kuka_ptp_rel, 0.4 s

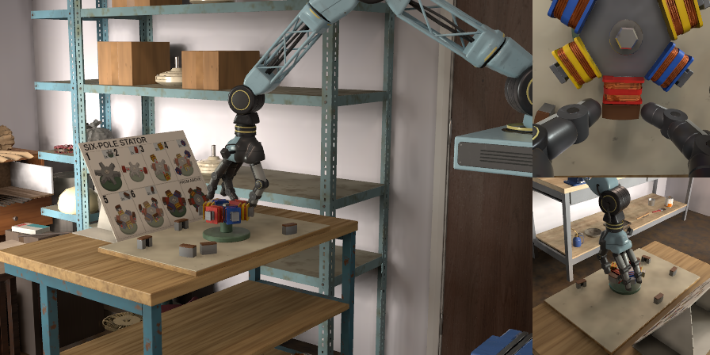R joints -35 52 -14 87 14 40 15, 754 327 963, 5 -1 -100, 100 1 5, 41, tips 0 -33 176, 30 96 175, 0 31 178, -30 96 176. Torso joints 636. Camera -572 1931 1385, 60 -78 -17, -79 -61 0

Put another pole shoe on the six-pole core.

PTP_REL {A1 -5.09, A2 -2.07, A3 -1.42, A4 -3.87, A5 -0.31, A6 6.06, A7 2.45}
GRIP(49.7)
SET_thumb({thumb_x 0.0, thumb_y -3.6, thumb_z 0.1})
SET_index({index_x 0.0, index_y 18.2, index_z -10.4})
SET_middle({middle_x 0.0, middle_y 3.5, middle_z -0.1})
SET_ring({ring_x 0.0, ring_y 17.3, ring_z -10.6})
SET_torso({t1 -1.3})
